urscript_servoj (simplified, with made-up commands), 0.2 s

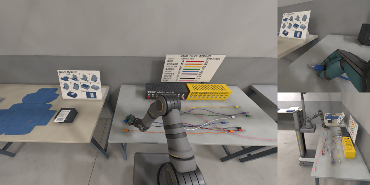R joints -8 55 17 119 -19 -44 46, 439 278 12, -1 71 -71, 100 2 1, 8, tips 13 25 104, 13 56 105, 5 36 62. Torso joints 584. Base. Camera 22 161 760, 71 2 -70, 3 -100 0
servoj([-0.1465, 0.9522, 0.2882, 2.0819, -0.3259, -0.7707, 0.8088])
rq_move(229)
set_thumb([0.013, 0.025, 0.104])
set_index([0.013, 0.056, 0.105])
set_middle([0.005, 0.036, 0.062])
set_torso([0.584])
set_base([0.000, 0.000, 0.0000])

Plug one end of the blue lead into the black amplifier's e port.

rq_move(242)
set_thumb([0.013, 0.028, 0.104])
set_index([0.013, 0.053, 0.105])
set_middle([0.006, 0.036, 0.062])
set_base([0.000, 0.000, -0.0001])
